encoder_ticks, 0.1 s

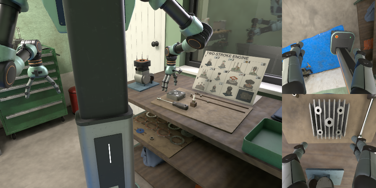R joints -20 49 93 48 -71 -118, 338 -509 76, 0 1 -100, -51 86 1, 115, tips 0 -67 145, 12 66 147, -12 65 147. L joints -29 17 133 16 -101 102, 274 254 167, 0 0 -100, 0 -100 0, 126, tips 0 75 145, 12 -74 147, -12 -74 147. Torso joints 873. Base. Camera -749 37 540, 88 -27 -40, -31 -95 -2
1820,2610,3106,2593,1238,703,115,0,-67,145,12,66,147,-12,65,147,1715,2242,3557,2233,900,3207,126,0,75,145,12,-74,147,-12,-74,147,873,0,0,2048

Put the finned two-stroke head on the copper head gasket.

1849,2586,3097,2567,1210,697,116,0,-67,145,12,66,147,-12,66,147,1739,2261,3529,2258,902,3215,126,0,75,145,12,-74,147,-12,-74,147,873,-24,-10,2019
